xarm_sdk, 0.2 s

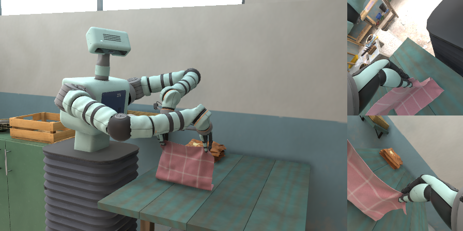R 547 12 978, 1 19 -98, 2 98 19, 0, tips 12 36 106, 18 45 106, 3 41 107. L 349 14 979, -1 33 -94, -2 94 33, 0, tips 12 -34 106, 17 -43 106, 3 -42 107. Base. Camera 944 -1212 1324, -40 90 -16, 91 41 3
right.set_servo_cartesian([547.3, 11.9, 978.0, 168.9, 0.1, 178.9])
right.set_gripper_position(0)
right.move_thumb(11.7, 35.9, 105.5)
right.move_index(18.0, 45.0, 106.2)
right.move_middle(3.0, 41.4, 106.9)
left.set_servo_cartesian([349.3, 14.1, 978.8, 160.7, -0.4, -178.9])
left.set_gripper_position(0)
left.move_thumb(12.2, -34.4, 105.9)
left.move_index(16.8, -42.7, 105.6)
left.move_middle(3.2, -42.0, 106.9)
base.move(0.0, 0.0, 0.0)

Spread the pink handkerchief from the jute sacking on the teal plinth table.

right.set_servo_cartesian([547.4, -6.0, 960.6, 166.0, 0.0, 178.9])
right.set_gripper_position(1)
right.move_thumb(13.8, 49.7, 101.4)
right.move_index(17.5, 38.0, 103.8)
right.move_middle(3.7, 36.2, 103.9)
left.set_servo_cartesian([349.3, -4.4, 961.5, 159.6, -0.1, -178.9])
left.move_thumb(13.4, -48.1, 101.1)
left.move_index(16.4, -32.6, 101.7)
left.move_middle(3.8, -35.9, 103.8)
base.move(0.0, 0.2, 0.0)
